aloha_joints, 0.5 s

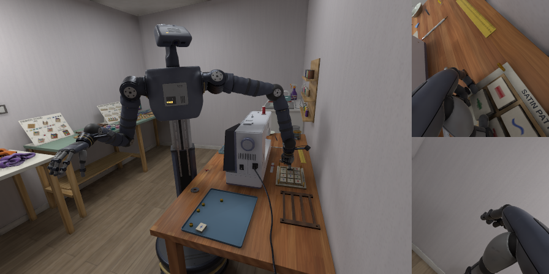R joints -20 18 28 132 23 -50 4, 449 -410 321, 52 -11 -85, 83 -17 53, 96, tips 15 -12 123, 21 106 124, 4 106 125, -13 107 122, -28 104 102. L joints 35 77 -121 67 -89 31 -27, 87 677 14, 12 -6 -99, 87 -47 14, 25, tips 16 -19 107, 17 -74 107, 7 -45 63, -10 -43 56, -22 -42 51. Torso joints 838. Base. Camera 1184 30 644, -95 10 -30, 13 99 -7
[0.609, 1.345, -2.109, 1.164, -1.554, 0.550, -0.465, 0.26, 0.016, -0.019, 0.107, 0.017, -0.074, 0.107, 0.007, -0.045, 0.063, -0.010, -0.043, 0.056, -0.022, -0.042, 0.051, -0.342, 0.306, 0.488, 2.303, 0.410, -0.870, 0.064, 1.00, 0.015, -0.012, 0.123, 0.021, 0.106, 0.124, 0.004, 0.106, 0.125, -0.013, 0.107, 0.122, -0.028, 0.104, 0.102, 0.838, 0.000, 0.000, 0.000]

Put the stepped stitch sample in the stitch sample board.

[0.607, 1.343, -2.109, 1.160, -1.548, 0.548, -0.470, 0.34, 0.015, -0.014, 0.109, 0.016, -0.079, 0.108, 0.007, -0.045, 0.063, -0.010, -0.041, 0.056, -0.022, -0.042, 0.051, -0.341, 0.305, 0.487, 2.304, 0.408, -0.871, 0.065, 1.00, 0.015, -0.012, 0.123, 0.021, 0.106, 0.124, 0.004, 0.106, 0.125, -0.013, 0.107, 0.122, -0.028, 0.104, 0.102, 0.838, 0.000, 0.000, 0.000]
